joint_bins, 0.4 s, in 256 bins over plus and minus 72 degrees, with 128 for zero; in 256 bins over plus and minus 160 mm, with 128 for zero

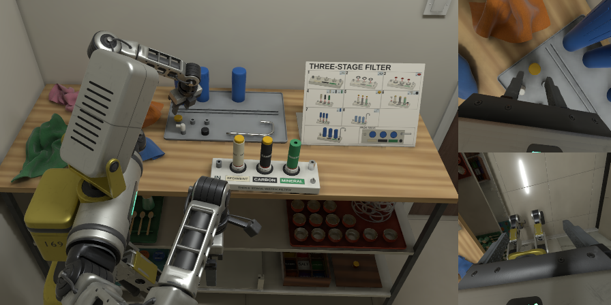R joints 132 44 -94 117 -52 98 -105, 309 -143 1113, 0 0 -100, 0 -100 0, 110. L joints 34 128 -62 113 -88 74 127, 157 602 939, -26 30 -92, 76 65 0, 44. Torso joints 364. Base. Camera 343 -675 1938, 0 72 -69, 100 1 1

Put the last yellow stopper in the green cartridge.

128 128 128 128 128 128 128 255 127 127 124 127 126 124 128 102 128 128 128 128
